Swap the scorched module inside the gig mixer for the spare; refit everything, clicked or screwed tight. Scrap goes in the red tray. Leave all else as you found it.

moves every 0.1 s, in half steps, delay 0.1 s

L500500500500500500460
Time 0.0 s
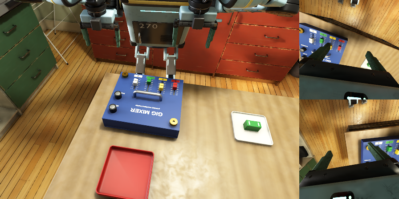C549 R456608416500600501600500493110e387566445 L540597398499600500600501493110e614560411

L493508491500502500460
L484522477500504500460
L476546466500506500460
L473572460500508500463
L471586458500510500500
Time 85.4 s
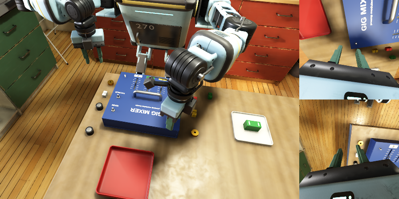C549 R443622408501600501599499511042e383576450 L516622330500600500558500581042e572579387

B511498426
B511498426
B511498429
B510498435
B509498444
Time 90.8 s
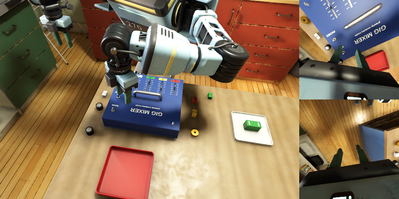C549 R408622437502600500596499471042e369576502 L482621357500600500553500415042e558583358

L530500517500536500500
L530500517500536500500
L530500517500536500500
L531500515500536500500
L531500515502536500500
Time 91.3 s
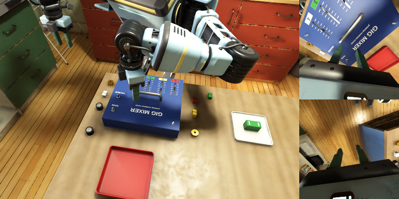C549 R408622437502600500596499471042e369576502 L490621361500600500521500402042e566584358

L530500517502536500500e532498505
L528500517500536500500e525492507
L528498517500534500500e523498506
L529498515500532500500
L523502512500526498500
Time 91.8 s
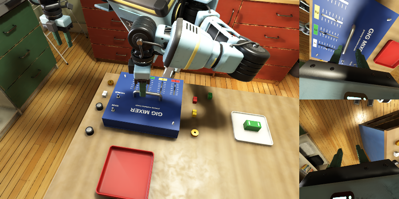C549 R408622437502600500596499471042e369576502 L498621366500600500489500401042e573584360

L515500508500520500500
L508500505
hold
L500500500500500498500
hold
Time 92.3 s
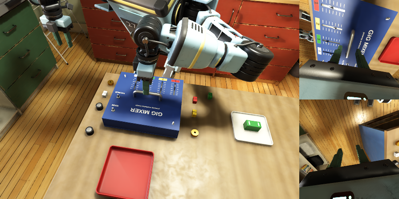C549 R408622437502600500596499471042e369576502 L500621367500600500480500402042e575584361

L500500500500500500500
hold
hold
L498514500
L496528500
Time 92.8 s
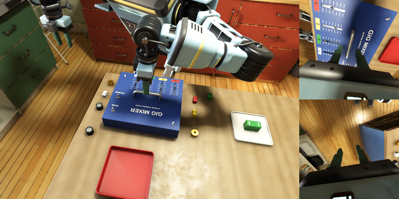C549 R408622437502600500596499471042e369576502 L500622367500600500479500402042e575585360

L496534500
L498536500
L500534500
L500526500502500500500
L500516500
